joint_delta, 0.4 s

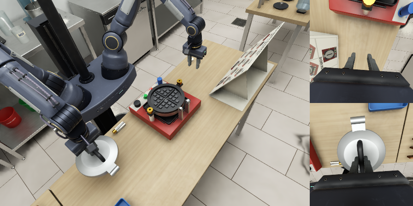R joints -12 17 -17 115 -21 49 9, 389 -260 1013, 0 -1 -100, 1 -100 1, 16. L joints 34 24 13 100 -31 52 -90, 423 395 981, 0 0 -100, -100 -6 0, 36. Torso joints 580. Base. Camera 848 -300 1692, -47 41 -78, 76 64 -12

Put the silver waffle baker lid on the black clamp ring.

R357519570434523612674485 L500501500500500499500500 B500500500
